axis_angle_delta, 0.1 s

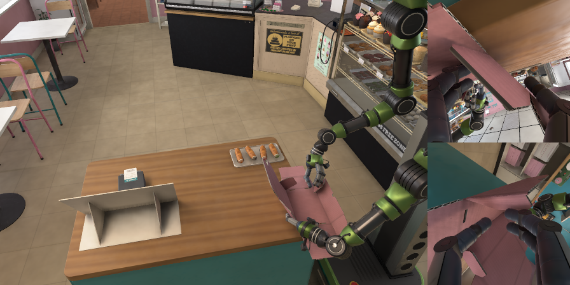R 380 -84 49, 33 84 -44, -42 55 72, 20, tips 0 -19 145, 12 17 146, -12 18 147. L 515 89 41, -3 -86 -52, 90 -24 35, 76, tips 0 47 145, 12 -46 146, -12 -45 147. Base. Camera 943 877 1123, -9 -78 -62, -99 15 -4

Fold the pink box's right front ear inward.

right position: 0.0 -0.1 0.0; rotation: -0.35 0.00 0.94 0.1; gripper: 2.1; thumb: 0.0 -0.1 0.0; index: 0.0 0.1 0.1; middle: 0.0 0.1 0.0
left position: -0.4 -0.3 -0.8; rotation: 0.27 -0.96 -0.11 1.7; gripper: 8.3; thumb: 0.0 0.0 0.1; index: 0.0 -1.5 0.0; middle: 0.0 0.0 0.0
base: 0.0 0.0 0.0
